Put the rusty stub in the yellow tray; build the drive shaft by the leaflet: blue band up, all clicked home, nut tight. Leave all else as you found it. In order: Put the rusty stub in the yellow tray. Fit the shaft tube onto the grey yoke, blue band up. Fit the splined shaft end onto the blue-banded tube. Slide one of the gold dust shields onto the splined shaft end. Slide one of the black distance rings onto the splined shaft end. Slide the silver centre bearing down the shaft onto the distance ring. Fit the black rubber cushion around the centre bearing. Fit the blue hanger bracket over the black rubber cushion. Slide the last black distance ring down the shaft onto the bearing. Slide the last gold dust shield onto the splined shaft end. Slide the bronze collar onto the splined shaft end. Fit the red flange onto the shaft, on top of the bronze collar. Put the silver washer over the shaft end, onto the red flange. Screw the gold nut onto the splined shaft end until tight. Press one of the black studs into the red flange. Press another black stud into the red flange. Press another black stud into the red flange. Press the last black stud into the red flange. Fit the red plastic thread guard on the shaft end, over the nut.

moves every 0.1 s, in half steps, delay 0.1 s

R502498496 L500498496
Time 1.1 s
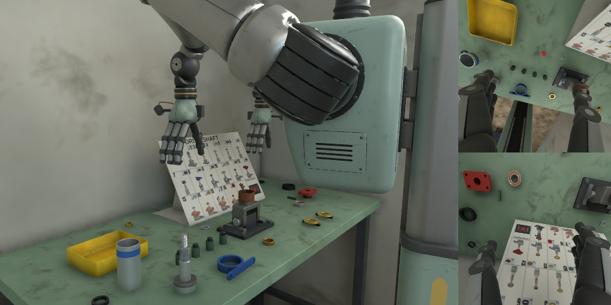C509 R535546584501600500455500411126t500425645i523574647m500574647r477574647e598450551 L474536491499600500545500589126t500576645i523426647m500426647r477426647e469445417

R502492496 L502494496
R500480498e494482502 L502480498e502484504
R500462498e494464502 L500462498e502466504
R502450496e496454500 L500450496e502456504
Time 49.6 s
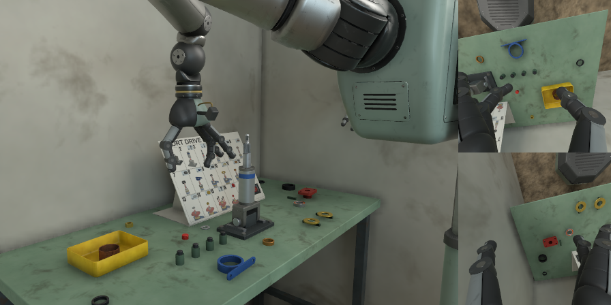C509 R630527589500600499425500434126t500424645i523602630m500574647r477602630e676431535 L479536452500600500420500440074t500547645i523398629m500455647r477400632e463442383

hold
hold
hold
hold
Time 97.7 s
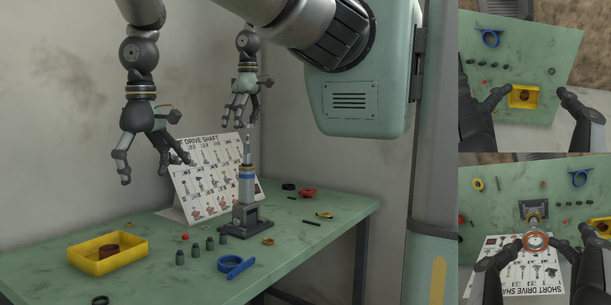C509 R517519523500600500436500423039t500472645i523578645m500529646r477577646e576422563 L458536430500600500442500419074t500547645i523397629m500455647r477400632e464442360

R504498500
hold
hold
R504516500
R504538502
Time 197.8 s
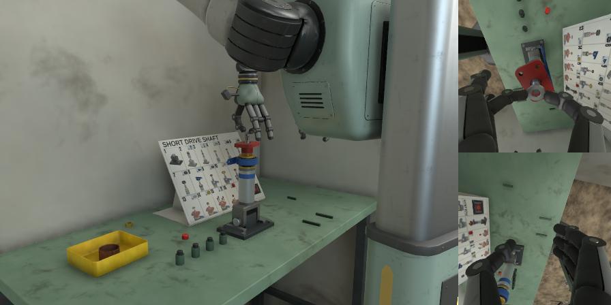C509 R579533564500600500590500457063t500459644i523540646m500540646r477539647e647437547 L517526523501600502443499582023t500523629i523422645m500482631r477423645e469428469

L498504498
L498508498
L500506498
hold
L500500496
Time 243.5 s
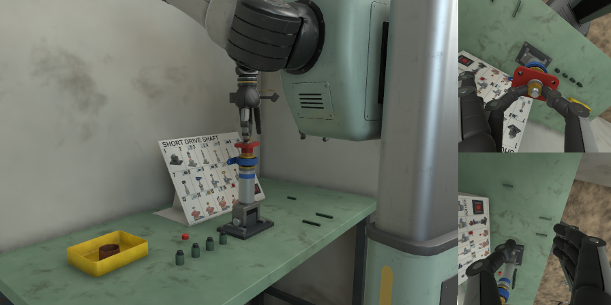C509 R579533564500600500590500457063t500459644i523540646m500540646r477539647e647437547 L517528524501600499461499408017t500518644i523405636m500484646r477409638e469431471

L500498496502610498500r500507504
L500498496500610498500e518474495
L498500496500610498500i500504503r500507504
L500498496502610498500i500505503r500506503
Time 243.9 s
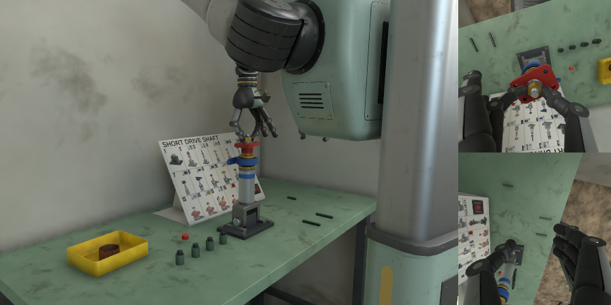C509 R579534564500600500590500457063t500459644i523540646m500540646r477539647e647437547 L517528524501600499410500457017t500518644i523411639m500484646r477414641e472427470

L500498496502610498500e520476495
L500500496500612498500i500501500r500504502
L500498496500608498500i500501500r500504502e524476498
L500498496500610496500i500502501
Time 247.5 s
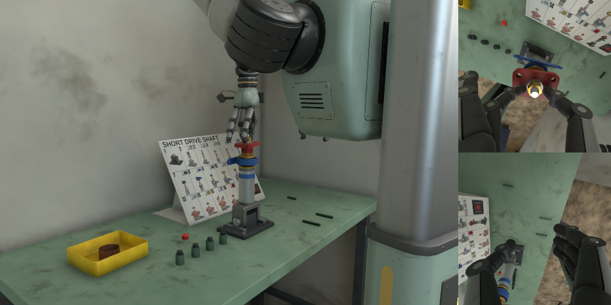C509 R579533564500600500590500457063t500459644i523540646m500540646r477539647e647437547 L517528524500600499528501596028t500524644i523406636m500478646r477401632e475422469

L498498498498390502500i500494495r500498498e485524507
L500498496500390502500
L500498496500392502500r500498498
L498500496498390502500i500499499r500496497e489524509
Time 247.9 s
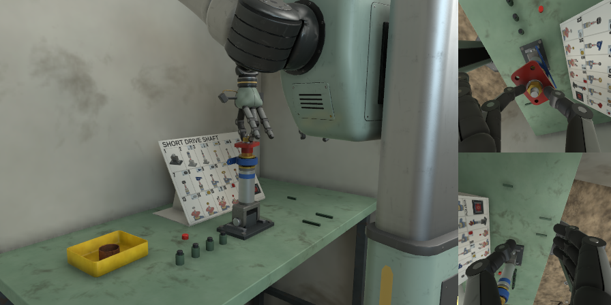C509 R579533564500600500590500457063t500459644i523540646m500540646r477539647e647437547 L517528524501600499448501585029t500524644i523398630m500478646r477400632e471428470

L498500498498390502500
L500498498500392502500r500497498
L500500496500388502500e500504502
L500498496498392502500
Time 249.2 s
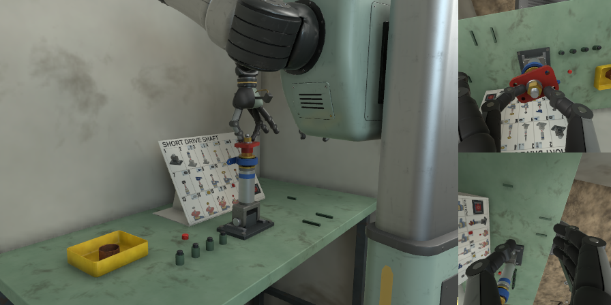C509 R579533564500600500590500457063t500459644i523540646m500540646r477539647e647437547 L517528524501600499421500439029t500524644i523398629m500478646r477398630e468433471

Lt500499500i500499500m500502500r500499499
Lt500496501m500503501
Lt500497501m500497501
hold
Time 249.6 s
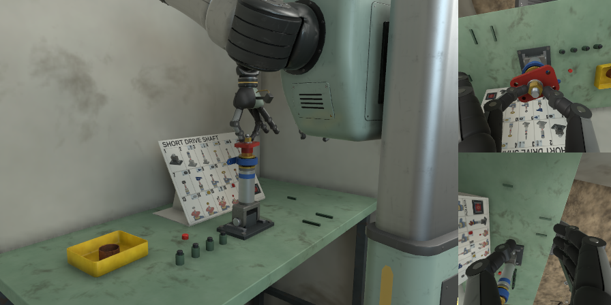C509 R579533564500600500590500457063t500459644i523540646m500540646r477539647e647437547 L517528524500600500421500439022t500522644i523397629m500482646r477399630e468433471

Lt500495500
Lt500490496i500501500m500517494r500500499
Lt500479490i500503502m500533484r500503502
Lt500471484i500506505m500543473r500506505
Li500506504m500541474r500506505
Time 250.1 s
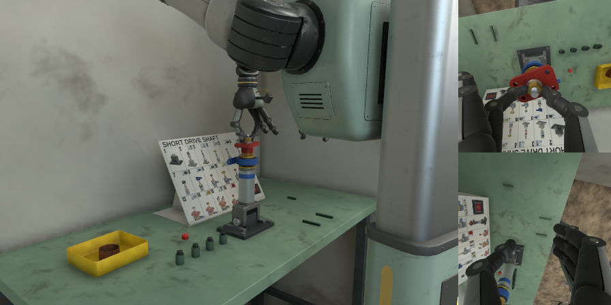C509 R579533564500600500590500457063t500459644i523540646m500540646r477539647e647437547 L517528524500600500421500439017t500518645i523402633m500484646r477401633e468433471

L500498496500504500500t500471484i500505503m500541474r500505503
L500498496500536500500i500503502r500504503
L500498496500578500500t500472485i500501500e514480499
L500498496500602500500r500505503
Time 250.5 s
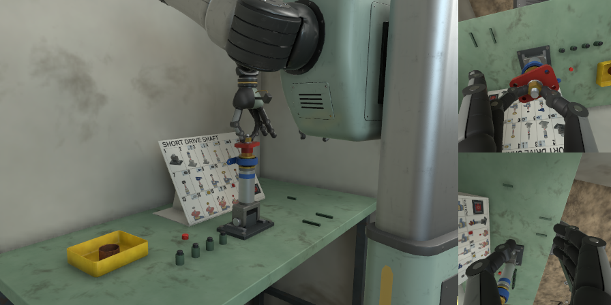C509 R579533564500600500590500457063t500459644i523540646m500540646r477539647e647437547 L517528524500600500415500448015t500518644i523412641m500484645r477409639e469432471

L500498496500608500500i500498499r500502501
L500498496500606500500e518476497
L500498496500606500500r500502501
L500498496502606500500r500504502
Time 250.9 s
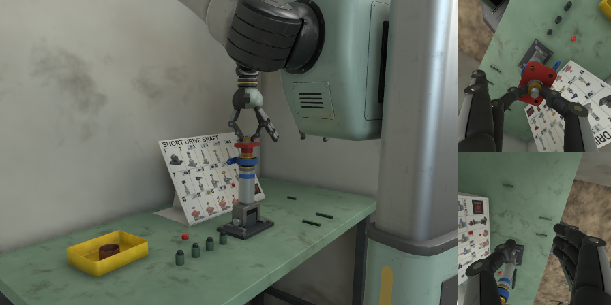C509 R579533564500600500590500457063t500459644i523540646m500540646r477539647e647437547 L517528524500600500406500534015t500518644i523413641m500484646r477412640e473425470

L500498496502606500500e522476496
L500498496500608502500r500504502
L498498496500608502500r500504502
L498498496500606500500
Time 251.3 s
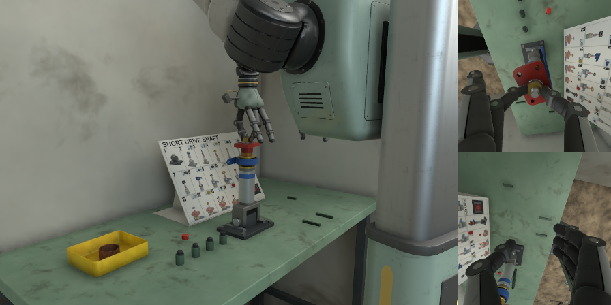C509 R579533564500600500590500457063t500459644i523540646m500540646r477539647e647437547 L517528524500600500450500587015t500518644i523412640m500484646r477416642e476421469

L498498496500608500500r500504502e525476494
L496500496502608500500
L496500496502606500500
L498498496500608500500e526478496
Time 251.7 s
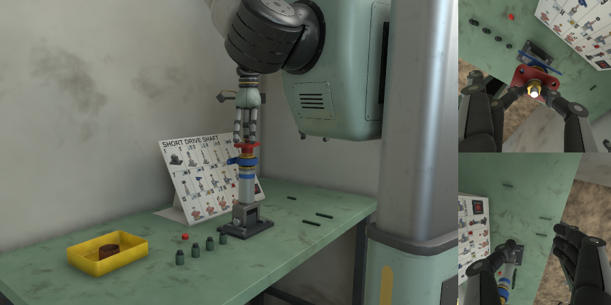C509 R579533564500600500590500457063t500459644i523540646m500540646r477539647e647437547 L517528524499600500527500596016t500517644i523412640m500484646r477420644e481417468

L498500496500606498500m500543472r500502500
L498500496502574498500
L494498504504530500500
hold
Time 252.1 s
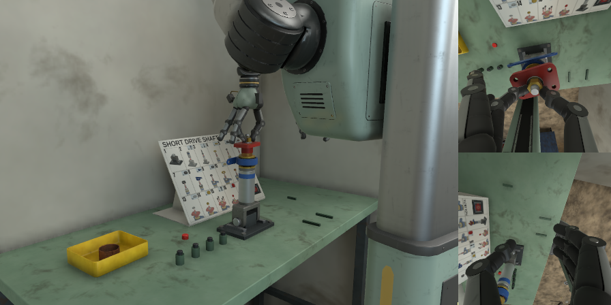C509 R579533564500600500590500457063t500459644i523540646m500540646r477539647e647437547 L518528523499600500583501556013t500516643i523412640m500485646r477422645e485413466

hold
hold
L498500498500500500500
hold
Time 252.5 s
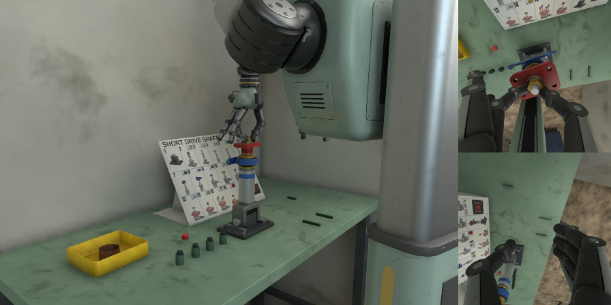C509 R579533564500600500590500457063t500459644i523540646m500540646r477539647e646437547 L518528523499600499584501554013t500516643i523412640m500485646r477422645e486413467

hold
Lt500475487
L500498496500500500500
hold
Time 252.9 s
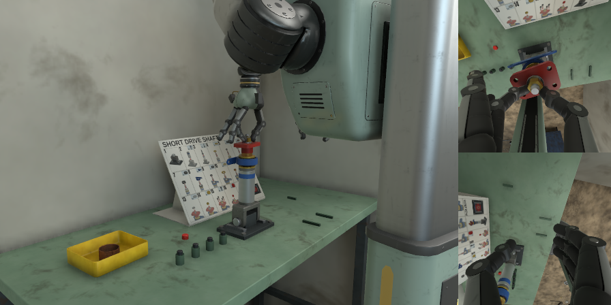C509 R579533564500600500590500457063t500459644i523540646m500540646r477539647e646437547 L518529522498600499585502553013t500516643i523412640m500485646r477422645e486412467

hold
hold
L500498496500500500500
hold
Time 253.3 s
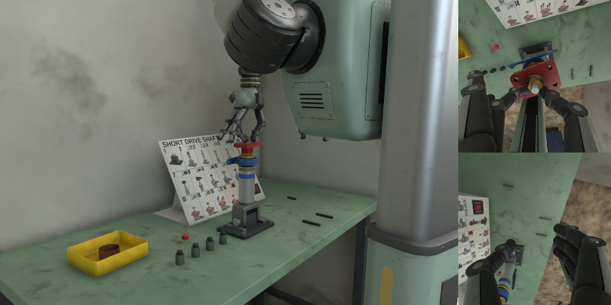C509 R579533564500600500590500457063t500459644i523540646m500540646r477539647e647437547 L518528522498600498585503553012t500516643i523412640m500486646r477422645e487412467

hold
L498498498
hold
Lt500487495m500523489
Lt500499500m500500501
Lt500501500m500499500
hold
Lt500501499m500499499
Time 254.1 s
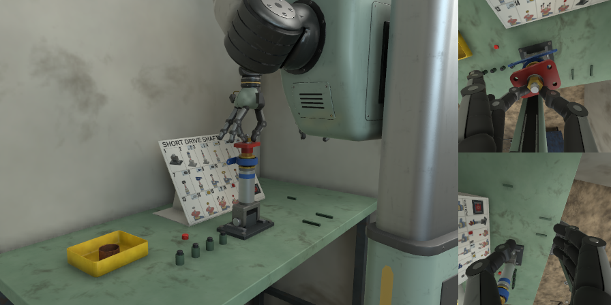C509 R579533564500600500590500457063t500459644i523540646m500540646r477539647e647437547 L518528522498600497585503553014t500517644i523412640m500485646r477422645e487412467

Lt500501500m500498500r500498499
Lt500504500i500498499m500495500r500497499
hold
Lt500504500m500497500r500498499
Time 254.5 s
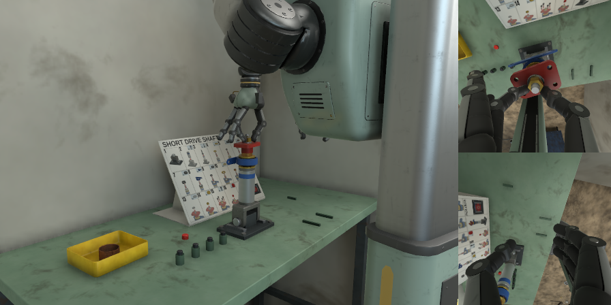C509 R579533564500600500590500457063t500459644i523540646m500540646r477539647e647437547 L518528522498600498585503553018t500519644i523411640m500483646r477421644e487412467

Lt500502500i500495496m500498500r500492496
L498498500506480498500t500502500i500492494m500498500r500485492
L495498508508446499500t500502501i500492494m500497500r500484490
L493500508504422498500i500491493r500487491
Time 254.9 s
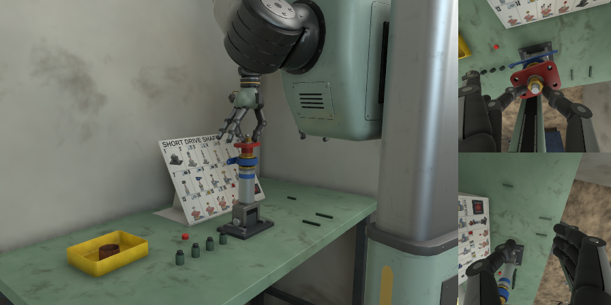C509 R579533564500600500590500457063t500459644i523540646m500540646r477539647e647437547 L518528522498600499582502558024t500522644i523407637m500480646r477413641e486413466

L496498504500416500500i500494495r500495496
L498498500500416500500e485518507
L500498498502418500500i500498498r500496497
L500500496500436500500r500496496
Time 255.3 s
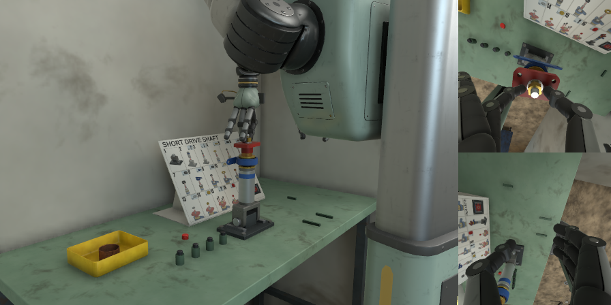C509 R579533564500600500590500457063t500459644i523540646m500540646r477539647e647437547 L517528524499600500534500594028t500524645i523399631m500477646r477402633e481417467

L500498496500468500500i500499499r500496496
Li500497497
hold
Li500497497
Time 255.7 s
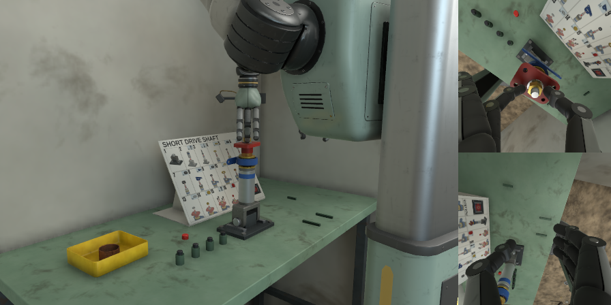C509 R579533564500600500590500457063t500459644i523540646m500540646r477539647e647437547 L517528524500600501505500600029t500524645i523400631m500477646r477398630e478419468

Lt500497500i500498498m500503500
Lt500495500m500504500
hold
Lt500496500m500504500
Lt500501500m500504500
Lt500501500m500504500
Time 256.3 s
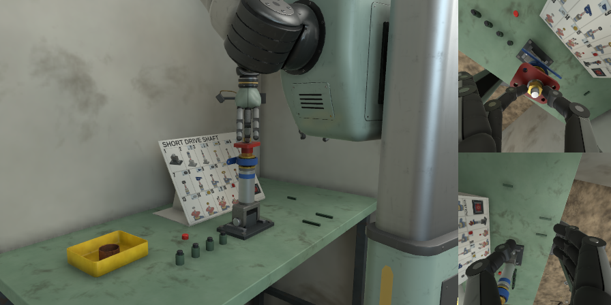C509 R579533564500600500590500457063t500459644i523540646m500540646r477539647e647437547 L517528524500600500505500600021t500520645i523400632m500481646r477397629e479419468

Lt500494498i500498498m500508497r500501501
Lt500481493i500501500m500524489r500504503
Lt500471486i500503503m500537478r500506505
Lt500470484i500505504m500540474r500506505
L498498496500520500500t500470484i500505504m500541474r500506505
L498498496500554500500i500505504r500506505
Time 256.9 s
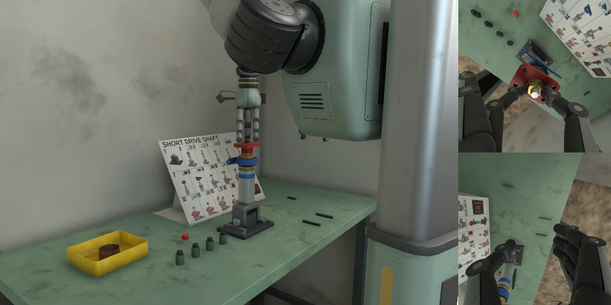C509 R579533564500600500590500457063t500459644i523540646m500540646r477539647e647437547 L517529524500600500505500600016t500518644i523404635m500484646r477402633e479419468

L500498496500576500500i500505503r500507505
L500498496502584500500r500507504e524480496
L496498498502588500500i500503502r500507504
L492498499502586500500t500472485i500505503m500542473r500507504
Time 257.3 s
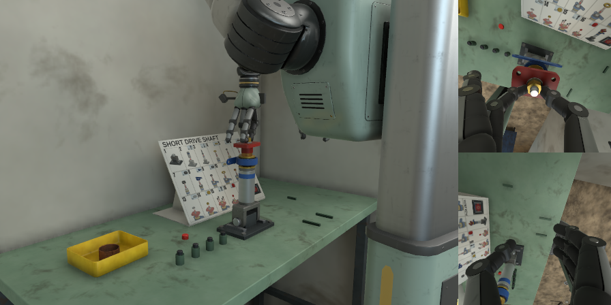C509 R579533564500600500590500457063t500459644i523540646m500540646r477539647e647437547 L518528524500600500553500585016t500517644i523411639m500483646r477410639e482415467

L490498503502568498500t500474486i500506504m500542472r500507504
L489498509502532498500t500476487i500504502m500541473r500507504
L489498511504508500500i500502501r500507503
hold
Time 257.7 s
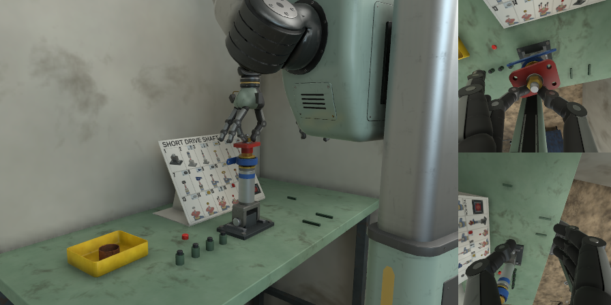C509 R579533563500600500590500457063t500459644i523540646m500540646r477539647e646437547 L518528522500600499585501552011t500514643i523415643m500485646r477418643e485413467

Li500502501
L498500500500500500500
hold
hold
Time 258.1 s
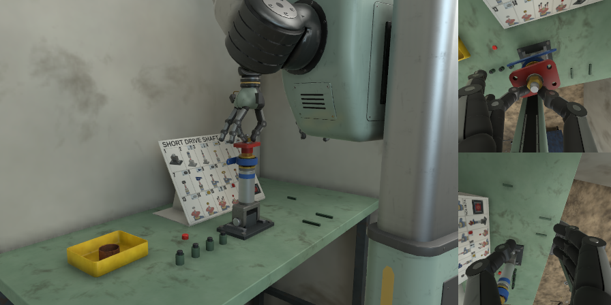C509 R579533564500600500590500457063t500459644i523540646m500540646r477539647e646437547 L518528522499600498586502552010t500514643i523417643m500485646r477423645e486413467

hold
L500498496500500500500i500502501
hold
Lt500476487m500536475
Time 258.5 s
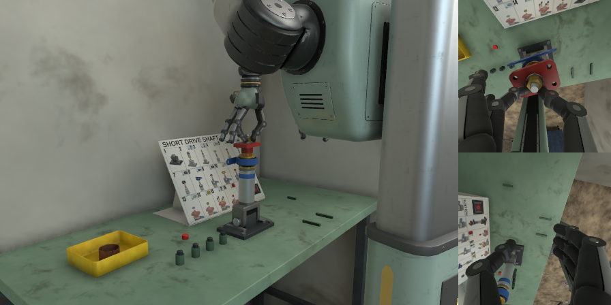C509 R579533564500600500590500457063t500459644i523540646m500540646r477539647e646437547 L519529521499600496586503551003t500511642i523418644m500490644r477423645e486413467

Lm500529480
Lt500481488i500501500m500528480
Lt500485490i500499499m500524483r500497499
Lt500498498i500490494m500508495r500488494
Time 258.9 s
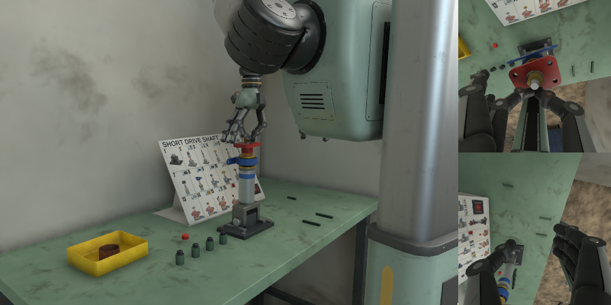C509 R579533564500600500590500457063t500459644i523540646m500540646r477539647e646437547 L519529521499600496586503551000t500507641i523420644m500496642r477423645e486413467

Lt500514503i500483489m500487504r500484492
Lt500519504i500483489m500479506r500482489
Li500487491m500478506r500486490
Li500491493m500483503r500491492
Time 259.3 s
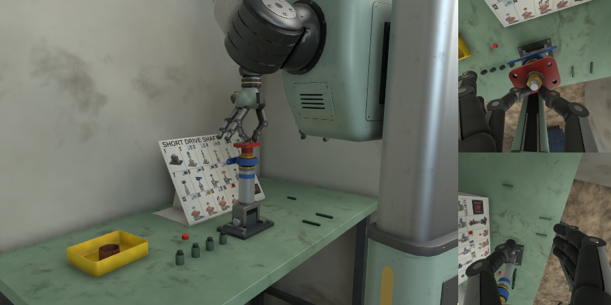C509 R579533564500600500590500457063t500459644i523540646m500540646r477539647e646437547 L519528522499600497586502551023t500521644i523402633m500480647r477404635e486413467

Lt500505501m500495500r500493494
Lt500501501m500501500r500494494
Lr500496496
Lt500499500m500503500r500497497
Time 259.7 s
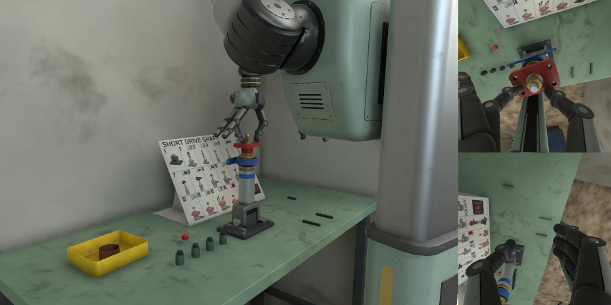C509 R579533564500600500590500457063t500459644i523540646m500540646r477539647e647437547 L519528522499600497586502551033t500526645i523399630m500475647r477399631e486413467

Lr500496496
Lt500499500r500496496
L496500502506480498500
L489498509508448501500r500496496
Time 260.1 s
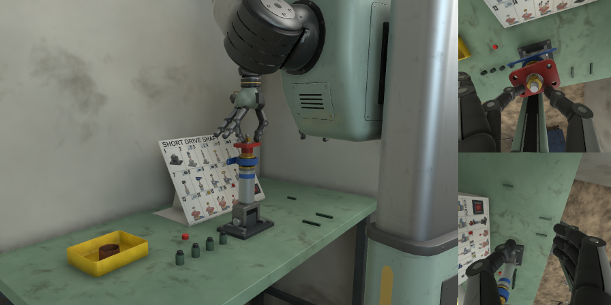C509 R579533564500600500590500457063t500459644i523540646m500540646r477539647e647437547 L518528522499600498585502553030t500525645i523399630m500477647r477400632e486413467

L489498509504428500500r500496496
L496498504502420500500
L498498498500418500500
L498498498500420500500e487516507
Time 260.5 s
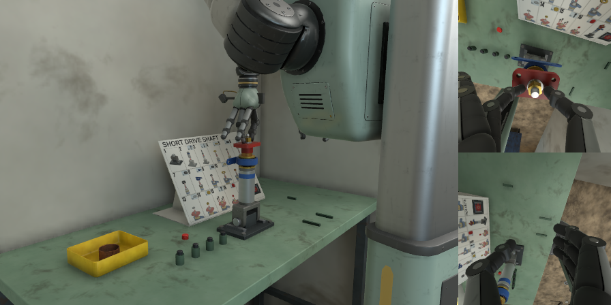C509 R579533564500600500590500457063t500459644i523540646m500540646r477539647e647437547 L517528524500600501545499589030t500525645i523399630m500477647r477401632e481416467

L500498498500438500500
L500498498500472500500
hold
hold
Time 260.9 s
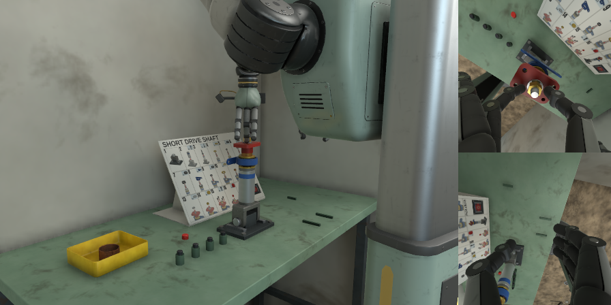C509 R579533564500600500590500457063t500459644i523540646m500540646r477539647e647437547 L517528524500600500510500599030t500525645i523399630m500477647r477401632e478419468

Lt500499500m500503499r500497497
Lt500495500m500506499
hold
Lt500495500m500505500
Lt500495500m500504500
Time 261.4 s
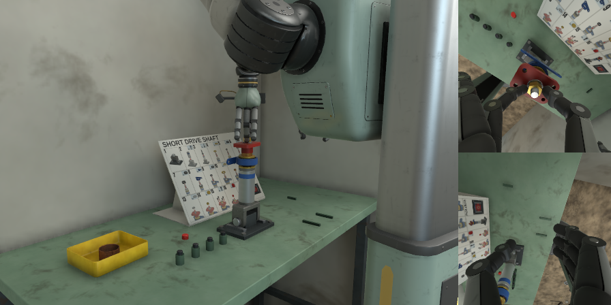C509 R579533564500600500590500457063t500459644i523540646m500540646r477539647e647437547 L517528524500600500511500599022t500521645i523399630m500481646r477401633e478419468

Lt500499500m500501500
Lt500489496i500501500m500517493r500498498
Lt500479490i500503503m500533483r500501500
L500500496500504500500t500471484i500506505m500543472r500504503
L500498496500534500500i500506505m500541473r500505504
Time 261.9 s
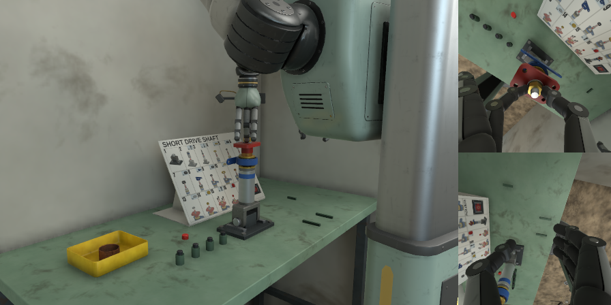C509 R579533564500600500590500457063t500459644i523540646m500540646r477539647e647437547 L517528524500600500511500599016t500518644i523402633m500484646r477404635e478419468

L500498496502564500500t500471485i500507505m500541473r500504503
L498498496502580500500i500506504
L496498498500582500500i500504503r500502501e522482496
L494498498500582500500i500505503
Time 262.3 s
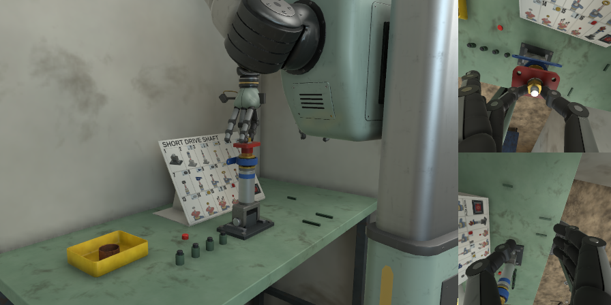C509 R579533564500600500590500457063t500459644i523540646m500540646r477539647e647437547 L518528523500600500555500583016t500518644i523409639m500484646r477409639e481417467

L492498501502576500500i500505503m500542472r500502501
L490498505504546498500t500475487i500503502r500504502
L489498509504516498500i500503502r500505503
hold
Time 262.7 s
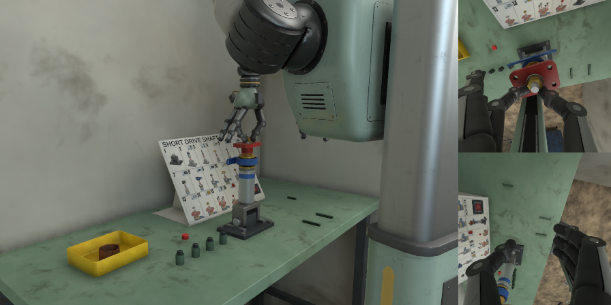C509 R579533563500600500590500457063t500459644i523540646m500540646r477539647e646437547 L518528522500600499586501552011t500514643i523413641m500486646r477413641e485413466

Lt500475486i500501500m500540473r500505503
L498500500500500500500
hold
Li500503501r500501500
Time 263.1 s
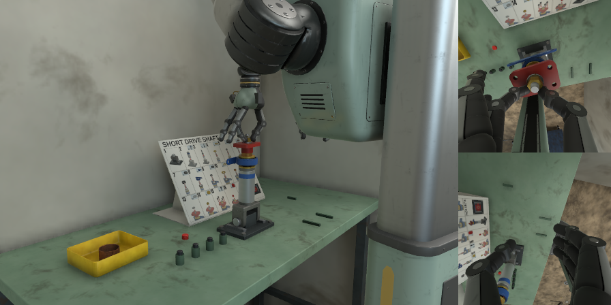C509 R579533564500600500590500457063t500459644i523540646m500540646r477539647e646437547 L518528522499600498586502551011t500514643i523415642m500486646r477418644e485413467

Li500505502
L500498496500500500500
Li500505502r500502501
hold
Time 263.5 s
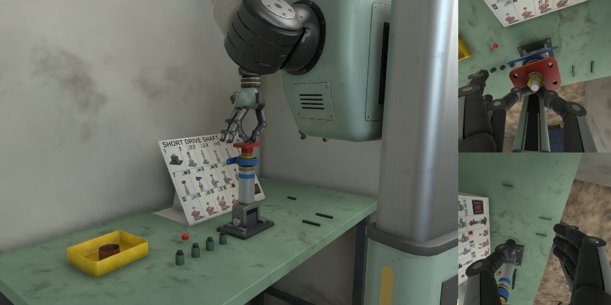C509 R579533564500600500590500457063t500459644i523540646m500540646r477539647e646437547 L519529520499600496586503550000t500508641i523419644m500497641r477419644e486413467

Lt500480489m500529480r500503501
Lt500481489m500528480
Lt500482489m500527481
Lt500490494i500494497m500517489r500494497
Lt500506501i500483491m500496501r500484491
